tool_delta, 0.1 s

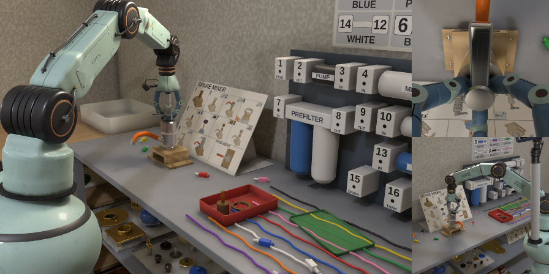R -142 369 1510, -1 100 0, -13 0 99, 25, tips 0 -22 146, 17 10 146, -18 10 146. Base. Camera 547, 0 29 96, 100 1 0

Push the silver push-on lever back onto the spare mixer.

R501501501500500500487t500501499i499499499m501499499
